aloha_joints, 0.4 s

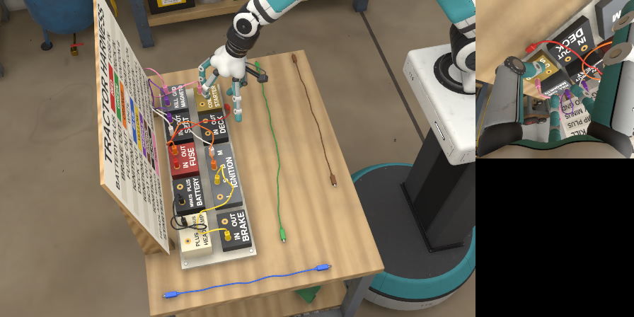R joints 19 33 102 20 24 -36, 670 -176 121, 40 1 -92, 92 0 40, 60, tips 0 -38 147, 113 -37 129, 23 31 146, -22 31 147, -113 -36 129. Torso joints 745. Base. Camera 732 747 1171, -6 -55 -84, -98 18 -5
[0.338, 0.571, 1.778, 0.350, 0.426, -0.632, 0.38, 0.000, -0.038, 0.147, 0.113, -0.037, 0.129, 0.023, 0.031, 0.146, -0.022, 0.031, 0.147, -0.113, -0.036, 0.129, 0.745, 0.000, 0.000, 0.000]

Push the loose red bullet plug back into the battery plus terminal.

[0.369, 0.681, 1.773, 0.632, 0.288, -0.939, 0.38, 0.000, -0.038, 0.147, 0.112, -0.037, 0.129, 0.022, 0.030, 0.146, -0.022, 0.030, 0.147, -0.113, -0.036, 0.129, 0.745, 0.000, 0.000, 0.000]
